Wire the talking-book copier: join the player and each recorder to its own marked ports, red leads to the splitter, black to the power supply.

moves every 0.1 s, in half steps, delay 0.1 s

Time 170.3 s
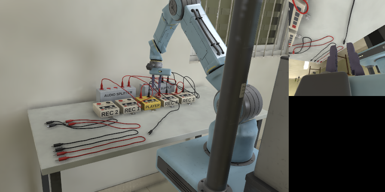C520 R515591536495595468599500483020e536496488

R504502409449524513500
R503500408449524513500
R501498419456520514500
R501500432463516514500
R502500451474512511500
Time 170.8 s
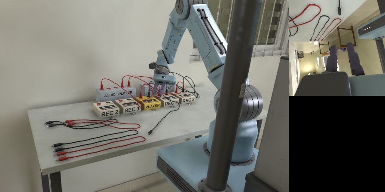C520 R515592513474572435593500463020e542495492

R502500467483508507500
R501500482491504504500
hold
R500500500
hold
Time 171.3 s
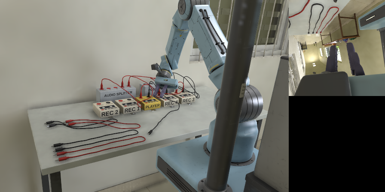C520 R516592507468563429591500459020e545496494

R500502500
R497514496
R495528488
R492554477501498498500
R487574470
R483590464501498498500
